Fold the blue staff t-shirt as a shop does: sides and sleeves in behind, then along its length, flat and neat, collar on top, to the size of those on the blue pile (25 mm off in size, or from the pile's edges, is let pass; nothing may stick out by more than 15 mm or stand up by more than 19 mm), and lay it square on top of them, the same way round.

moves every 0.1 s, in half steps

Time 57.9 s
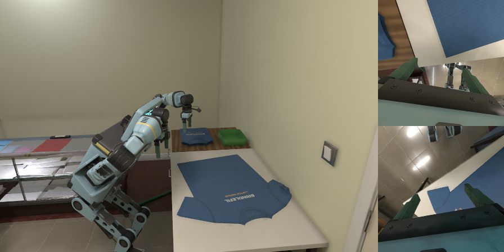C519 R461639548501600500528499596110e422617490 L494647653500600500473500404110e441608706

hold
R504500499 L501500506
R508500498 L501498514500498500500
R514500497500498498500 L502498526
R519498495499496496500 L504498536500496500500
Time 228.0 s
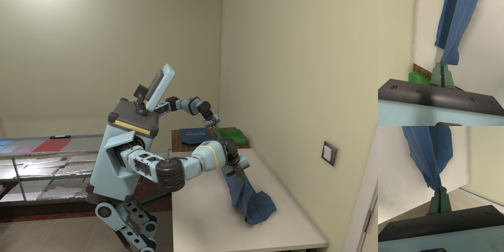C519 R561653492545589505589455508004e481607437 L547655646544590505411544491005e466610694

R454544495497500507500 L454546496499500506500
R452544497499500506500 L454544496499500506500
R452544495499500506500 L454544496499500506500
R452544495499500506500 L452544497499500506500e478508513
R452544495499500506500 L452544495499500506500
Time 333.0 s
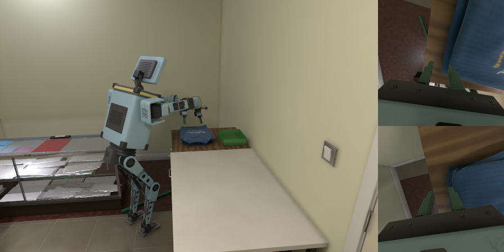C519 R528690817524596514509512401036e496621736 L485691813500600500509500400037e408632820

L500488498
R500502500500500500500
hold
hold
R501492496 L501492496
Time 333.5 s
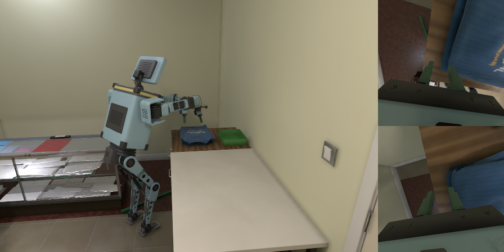C519 R528687817524596514509512401036e497620736 L485688813500600500509500400037e408630820

R503486493499500502500 L501484494
R504476491497500505500 L502476489
R503472487495500505503 L501470485502500500503
R506464480493500506500 L501462477
R506462474494498508500 L500460473
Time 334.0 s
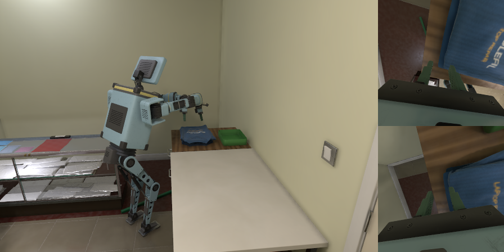C519 R529680814521597511509509401039e498616734 L485681809500600500509500400040e408627820

R507464470494498510500 L501464469
R508470465492500508500 L502470465
R510476463494500508500 L501476463500500502500
R511480458496500507500 L503482458
R512482454496500507500 L502484454
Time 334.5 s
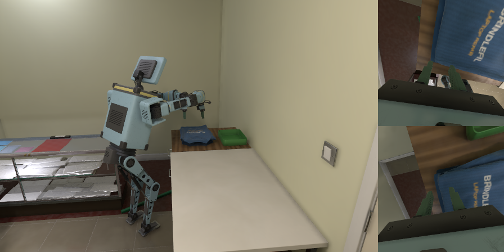C519 R531672805514599506509505401039e503611727 L486674800500600501509501400040e411624818

R511486450494500508500 L501486451
R513488450496500507500 L500488449e511490485
R512490448496500507500 L500492449
R511492452496500507500 L501494452
R509496459 L501496459
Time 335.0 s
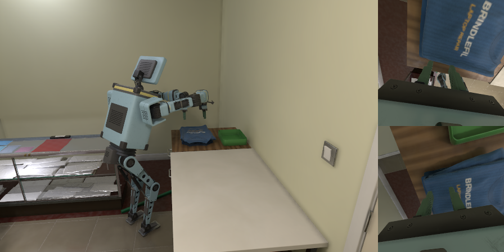C519 R535669791507600502509501400039e510609717 L486671786500600501509501400040e414622814

R507498470499500502500 L501498471
R507500478499500502500 L499500480
R504500489 L500500490
hold
L500500500
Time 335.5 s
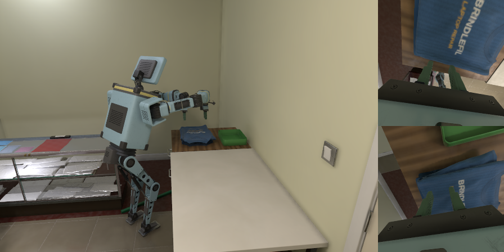C519 R536669786505600501509500400039e512609712 L486671781500600501509501400040e415622812

R500500500
L500500500500500500503
L498502499499500496500
L494504499500500492500
L490508500501500487500
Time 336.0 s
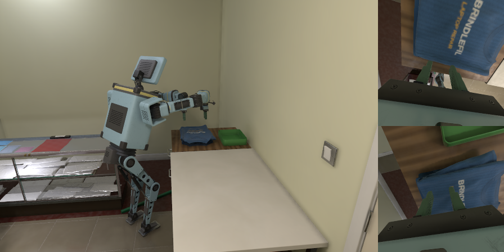C519 R536669786505600501509500400039e512609712 L485671781504600501509500400043e414623814

L485510499502500483507
L483514498501500479500
L481516498503500477505
L481518498502500473500
L479520497501500471506e458518541
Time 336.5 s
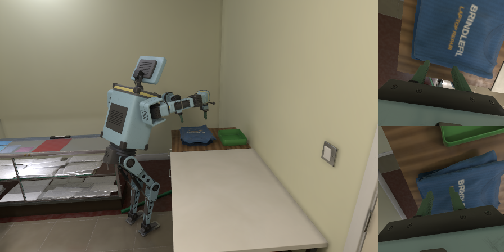C519 R536669786505600501509500400039e512609712 L480676780526597502509500400060e405628824

L480524494501500471500e459520536
L482524494501500471500
L482528494502500473500
R500500500 L485526495504498472505
L484530493502498473500
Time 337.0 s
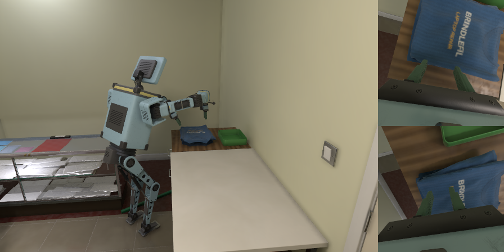C519 R536669786505600501509500400039e512609712 L475683779550586505509500400066e395635831

L484532493502500475500
L486532495503500477500
L488532495503500477504
L491528496502500481500
L493524496500500484500
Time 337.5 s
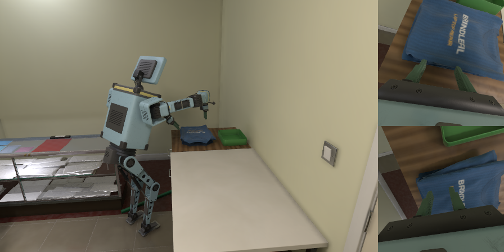C519 R536669786505600501509500400039e512609712 L472691777567574506509500400070e387645834

L495518495501500487500e486518501
L495512497502500491500
L498506500
hold
hold
R503502493500500500503
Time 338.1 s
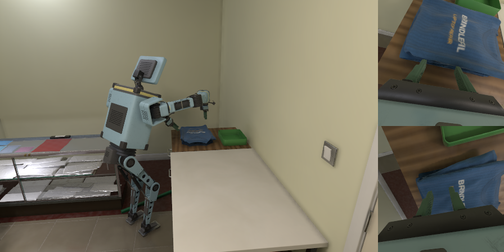C519 R536669786505600501509500400039e512609712 L471693776570571506509500400070e385649834

R507504486499500502505
R511508479
R514510474500500502505
R515514468500500502500
R518518461499500502505
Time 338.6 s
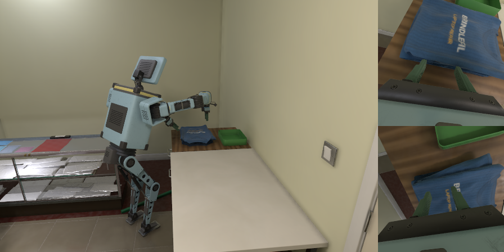C519 R539671780504600500509500400049e514610707 L471693776570571506509500400070e385649834

R517522457499500504500e511502469
R519524457499500504505
R517524457501500504500
R515528458501500504504
R515528458
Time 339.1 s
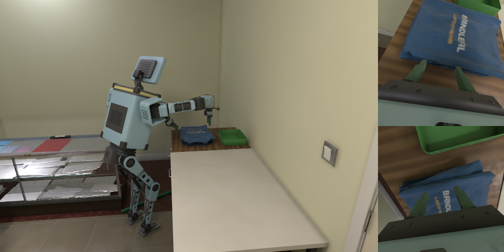C519 R543678769500600500509500400063e517612697 L471693776570571506509500400070e385648834

R513532458498500500503
R511536458
R510536463500500500500
R509532467
R506528472500500500504
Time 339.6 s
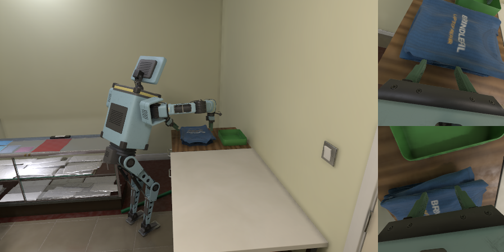C519 R546686759500600500509500400066e518616689 L471693776570571506509500400070e385648834

R504520481
R503514487
R503508493
hold
R500500500
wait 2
R500502500
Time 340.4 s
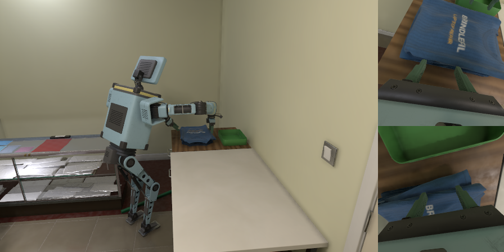C519 R547690755500600500509500400070e519617686 L471693776570571506509500400070e385648834

R500506500
R500510500
R500514500
R500516500
R500518500
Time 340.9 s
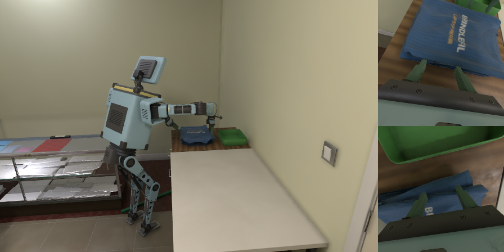C519 R547693755500600499509499400070e519618687 L471693776570571506509500400070e385648834

R500518500
R500520500
R500520500
R500520500
R500518500502500501500
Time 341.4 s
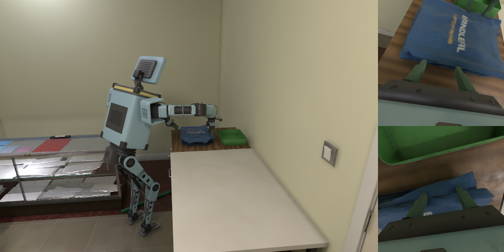C519 R547699755500600499509499400070e518621688 L471693776570571506509500400070e385648834

R500516500
R500512500
R498512500
hold
L502500500
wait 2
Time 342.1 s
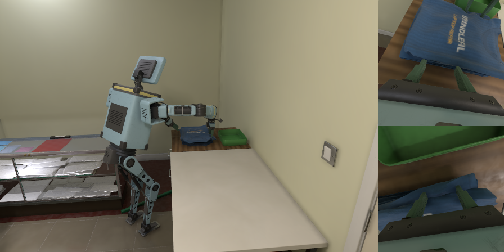C519 R547700755500600500509500400070e518622688 L471693776570571506509500400070e385648833

R498508500
R498504500
R498504499500500500500
R496504499
R492504500500502500500
R489504498500504500500
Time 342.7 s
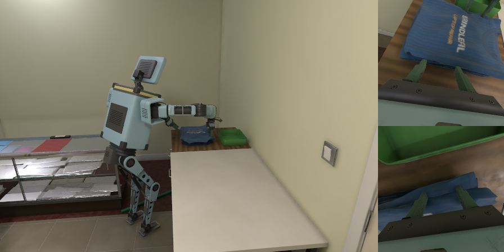C519 R547699755500600500508500400070e518621688 L471693776570571506509500400070e385648833

R487504499
R485504497500504502500
R485504497
R485504497500504500500
R487504497500504500500
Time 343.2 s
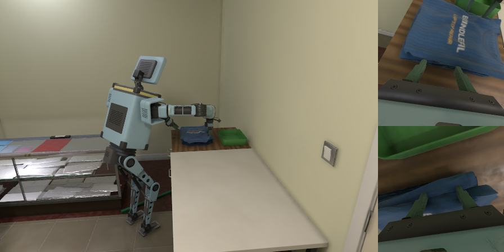C519 R544699755500600500505500400070e519621686 L471693776570571506509500400070e385648833

R489504498
R492504500
hold
R496504499
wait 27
R494504499500502500500
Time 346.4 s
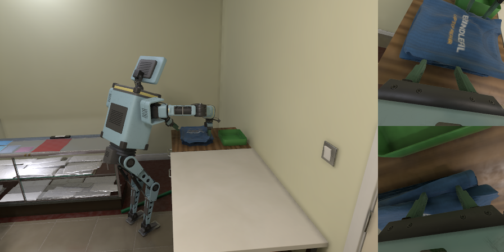C519 R543699755500600500504500400070e519621685 L471693776570571506509500400070e385648833

R491504498500504500500
R489502498
R487502499499502502500
R487504499499504502500
R485504499500504502500
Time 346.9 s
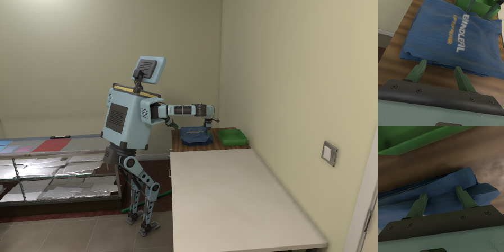C519 R540699754500600500501500400070e519621685 L471693776570571506509500400070e385648833

R485502497500504500500
R487502499500504500500
R489504498
R491504498500502502500
hold
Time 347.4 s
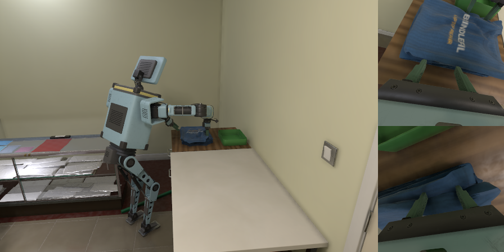C519 R538699754500600500498500400070e519620684 L471693776570571506509500400070e385648833

R496502499
hold
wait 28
R498498500
R498490500
R498482500
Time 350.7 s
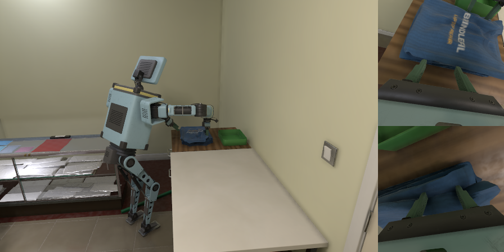C519 R537698754499600500498500400070e519620683 L471693776570571506509500400070e385648833

R500474498500500500497e501482496
R500468498
R501464498500498500497
R503462493500496500500
R503464487500494500497
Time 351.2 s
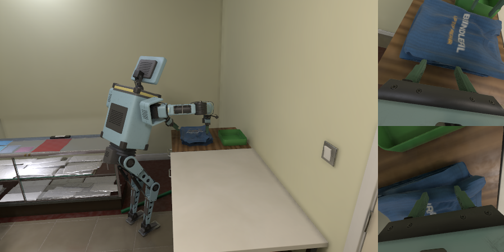C519 R538689753500600500500500400061e519616681 L471693776570571506509500400070e385649834

R502466483500494500500
R501468479500496500497
R501476477500496500500
R500482475500494500496
R500486473500494500500
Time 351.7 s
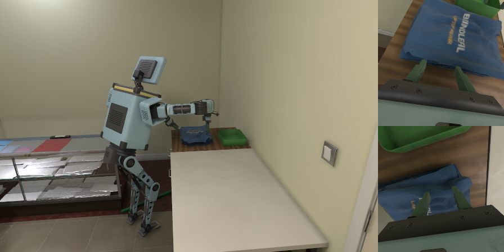C519 R538682747500600501505501400054e519613674 L471693776570571506509500400070e385649834

R497490470498494500497
R497492470498496500500
R496494474500496500500
R497498480
R499500486500498500500
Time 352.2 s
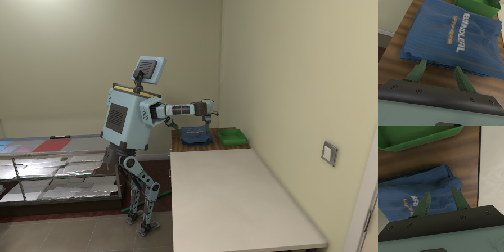C519 R537681741500600500509500400051e518613667 L471693776570571506509500400070e385649834

hold
hold
hold
R500500498500496500500
R500500498500492500500
R499500496500488500500
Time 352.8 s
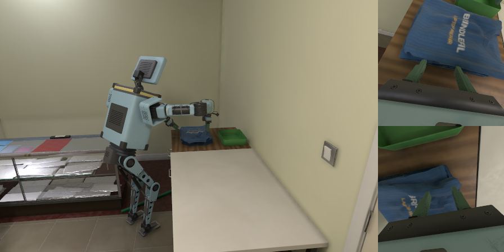C519 R537680739500600500512500401051e518613666 L471693776570571506509500400070e385649834

R499500496500484500500
R499502496500478500500
R501502494500474500500
R500502492500472500500e499494494
R500500492500470500497
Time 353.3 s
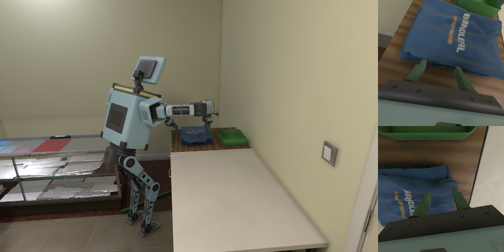C519 R537681738500600500530500405051e518612665 L471693776570571506509500400070e385649834

R498502492500468502500
R498502492500466502500
R501504494500466500500
R501504494500468500500
R498504492500468500500
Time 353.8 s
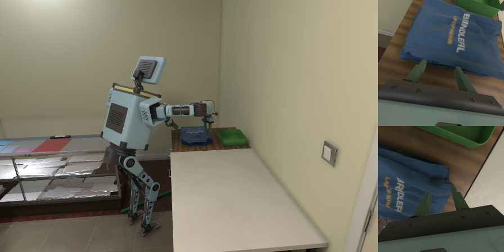C519 R537682736499600500560500420048e517613663 L471693776570571506509500400070e385649834

R498504492500468500500
R500504492500468500500
R501504494500466500500
R501504494500466500500
R499504494500468500500
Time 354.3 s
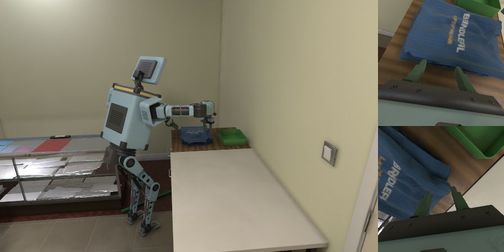C519 R537683734500600500581500442048e517614661 L471693776570571506509500400070e385649834

R499506494500468500500
R501506494500470500500e499498496
R501506494500470500500
R499508494500470500500
R499510494500470500500
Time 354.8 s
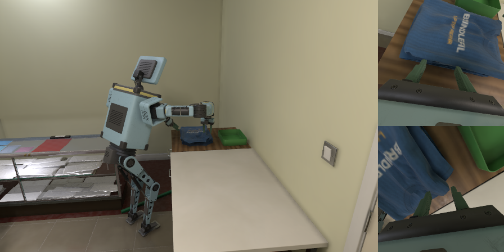C519 R537684732500600499595500468048e517614660 L471693776570571506509500400070e385649834

R501510494500470502500
R501512494500472502500
R499512494502472500500
R499510496502474500500
R501510496500476500500
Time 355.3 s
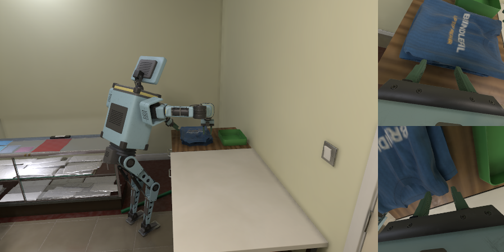C519 R537687731500600500600500494048e516616659 L471693776570571506509500400070e385649834

R501510496500480500500
R500508498500484500497
R500506498500488500500
R500504498500490500500
hold
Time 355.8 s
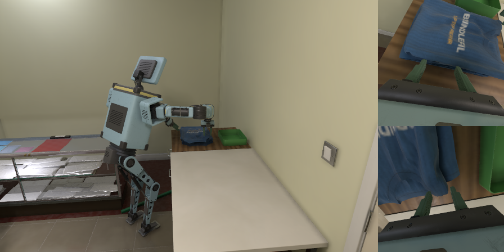C519 R537689730500600500600500509045e516617658 L471693776570571506509500400070e385649834

hold
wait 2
R500502500
R500506500e501494504
R502510500
R502512500
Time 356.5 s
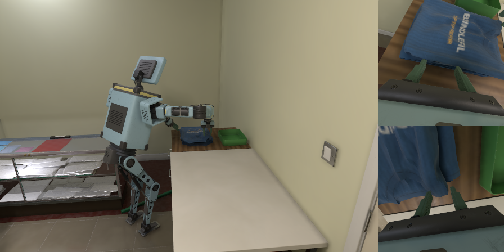C519 R537690730500600500600500509045e516616659 L471693776570571506509500400070e385649834

R502516500
R500520500
R500520500
R501520498
R501520498
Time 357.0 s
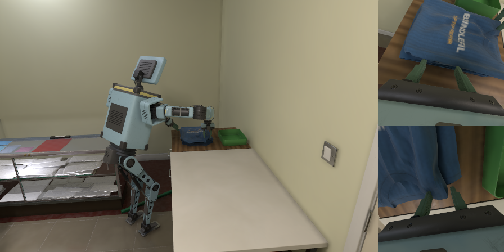C519 R537695730500600500600500509045e517618660 L471693776570571506509500400070e385649834

R501520498
R502518500
R502514500
R500510498
R500508498
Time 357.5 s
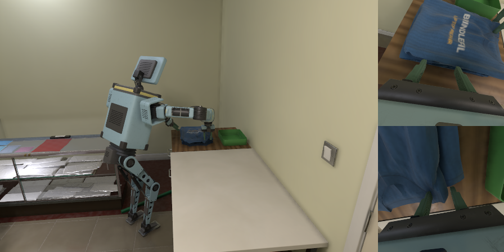C519 R537699730500600500600500509045e517619660 L471693776570571506509500400070e385649834

hold
hold
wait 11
R497502497500500498494
R495502495500500498490
R495502497
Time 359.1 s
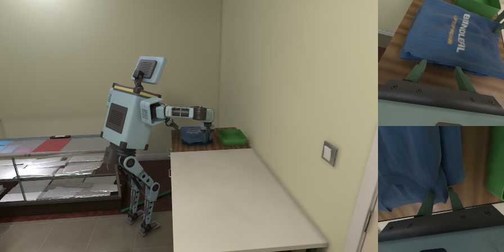C519 R537700729500600500600500509035e517619659 L471693776570571506509500400070e385649834

R496502499498500500494
R494502499
R494502499500500500495
R493502497
R494502499500500500495
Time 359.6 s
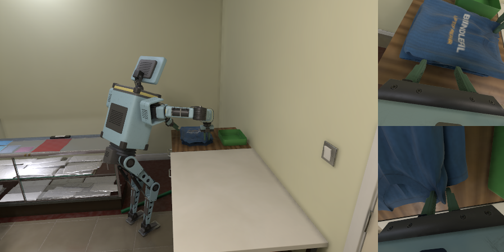C519 R535700729500600500600500509025e516619659 L471693776570571506509500400070e385649834

R494502499
R496502499500500500494
R494502499
R494502499500500500493
R494502499500500500493
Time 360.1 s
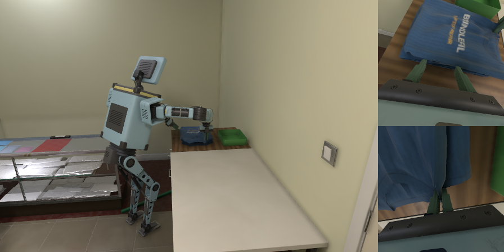C519 R534700729500600500600500509008e516619659 L471693776570571506509500400070e385649834

R494502499
R494502499
R494502499
R496502499500500500490
hold
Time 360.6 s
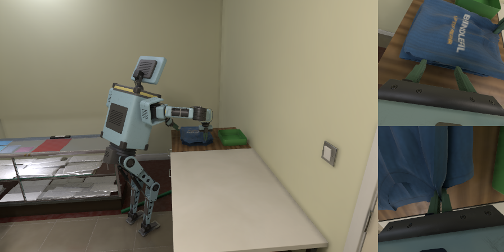C519 R532699729500600500600500509005e516619658 L471693776570571506509500400070e385649834

hold
R500498500
R502494500
R502488500
R504484501
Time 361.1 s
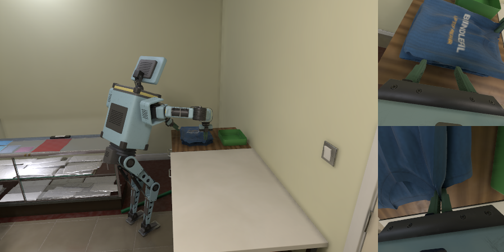C519 R533698729500600500600500509005e516619658 L471693776570571506509500400070e385649834

R508484500499500502500
R511484502499500504500
R513488503499500506500
R515490503499500506500
R515494503500500508500
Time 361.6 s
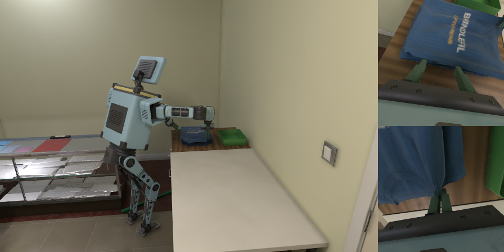C519 R536695729496600499599504509005e516618659 L471693776570571506509500400070e385649834

R514496505500500508500
R513498503500500508500
R513498503499500506500
R513500501499500506500
R513500501499502506500
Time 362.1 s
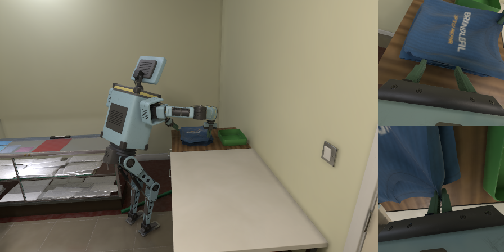C519 R539694730488599499599512509005e517618662 L471693776570571506509500400070e385649834

R509500502499502504500
R506500501499500502500
hold
hold
hold
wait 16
